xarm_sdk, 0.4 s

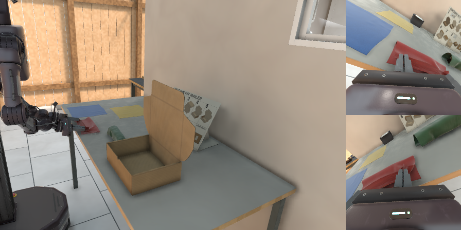R 383 -95 823, 96 4 -27, -6 -93 -37, 2. L 373 77 822, 96 4 -27, 14 -92 37, 3. Base. Camera 176 -1575 1461, 46 82 -34, 88 -47 6
right.set_servo_cartesian([382.6, -94.6, 823.3, -125.7, -62.6, -54.8])
right.set_gripper_position(13)
left.set_servo_cartesian([373.5, 77.5, 822.2, 125.7, -62.9, 60.0])
left.set_gripper_position(20)
base.move(0.0, 0.0, 0.0)

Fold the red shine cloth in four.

right.set_servo_cartesian([382.5, -98.2, 823.4, -125.7, -62.6, -54.9])
right.set_gripper_position(0)
left.set_servo_cartesian([373.3, 81.2, 822.1, 125.7, -62.9, 60.0])
left.set_gripper_position(40)
base.move(0.0, -0.1, 0.0)
